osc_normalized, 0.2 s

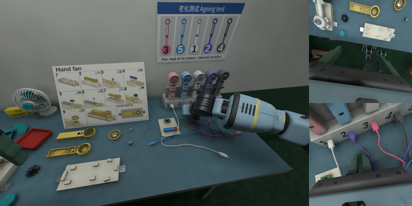R 657 -238 25, 61 -7 -79, -11 -99 0, 12. L 356 300 235, 0 0 -100, 0 -100 0, 110. Base. Camera 222 -9 454, 78 -8 -61, -10 -99 0

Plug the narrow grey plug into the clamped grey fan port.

[0.000, 0.000, 0.000, 0.000, 0.000, 0.000, 0.56, 0.000, 0.000, 0.000, 0.000, 0.000, 0.000, -1.00, 0.000, 0.000, 0.000]
